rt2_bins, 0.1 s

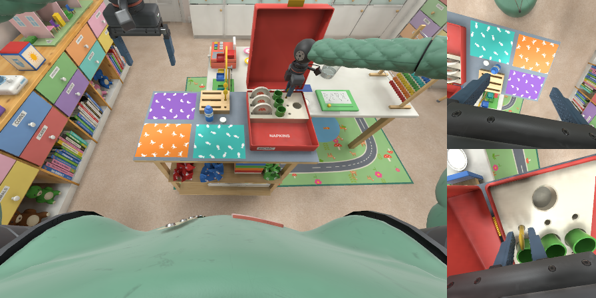R 809 -331 839, 0 0 -100, -100 1 0, 25. L 579 202 1162, 0 0 -100, 0 100 0, 110. Base. Head 0 60. Camera 130 -1 1456, 49 0 -87, 0 -100 0

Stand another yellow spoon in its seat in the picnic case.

0 128 128 137 128 127 127 197 128 128 128 128 128 128 0 128 128 128 128 128
